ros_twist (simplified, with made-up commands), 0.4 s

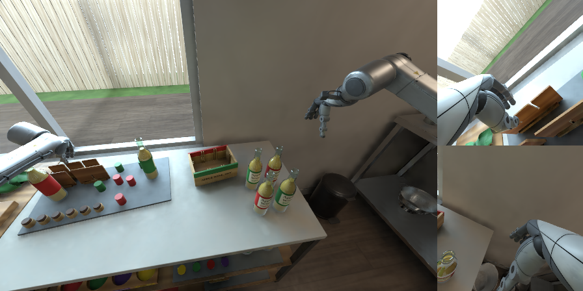R 683 -359 1133, 0 -1 -100, 100 -5 0, 104, tips 9 -10 133, 25 112 135, 7 113 135, -11 113 131. L 682 706 941, -6 20 -98, -96 -29 0, 24, tips 15 -31 135, 25 -71 135, 7 -71 135, -11 -44 72. Base. Camera 141 2 1487, 76 1 -65, 1 -100 0

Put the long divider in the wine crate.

right_twist: {linear: {x: 0.000, y: -0.001, z: 0.000}, angular: {x: 0.00, y: 0.00, z: 0.00}}
right_gripper: {position: 0.104}
right_thumb: {thumb_x: 0.000, thumb_y: 0.000, thumb_z: 0.000}
right_index: {index_x: 0.000, index_y: 0.000, index_z: 0.000}
right_middle: {middle_x: 0.000, middle_y: 0.000, middle_z: 0.000}
right_ring: {ring_x: 0.000, ring_y: 0.000, ring_z: 0.000}
left_twist: {linear: {x: 0.005, y: -0.002, z: -0.056}, angular: {x: 0.00, y: -0.02, z: 0.02}}
left_gripper: {position: 0.024}
left_thumb: {thumb_x: 0.000, thumb_y: 0.000, thumb_z: 0.000}
left_index: {index_x: 0.000, index_y: 0.000, index_z: 0.000}
left_middle: {middle_x: 0.000, middle_y: 0.000, middle_z: 0.000}
left_ring: {ring_x: 0.000, ring_y: 0.000, ring_z: 0.000}
cmd_vel: {linear: {x: 0.000, y: 0.000}, angular: {z: 0.000}}
